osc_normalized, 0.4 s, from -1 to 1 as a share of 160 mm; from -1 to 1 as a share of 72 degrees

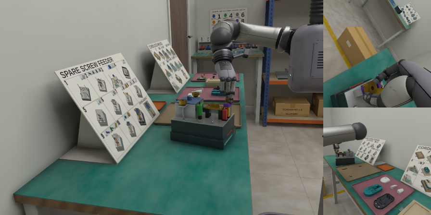R 324 178 133, 1 -1 -100, -21 98 -1, 9, tips 13 24 104, 13 55 105, 5 37 54, -8 35 48. Base. Camera 299 1000 369, 27 -91 -30, -96 -27 -6

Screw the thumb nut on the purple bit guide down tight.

[-0.003, -0.005, -0.006, 0.001, -0.002, -0.524, 1.00, 0.000, 0.000, 0.000, 0.000, 0.000, 0.000, 0.000, 0.004, -0.006, 0.000, 0.006, -0.008, 0.000, 0.000, 0.000]
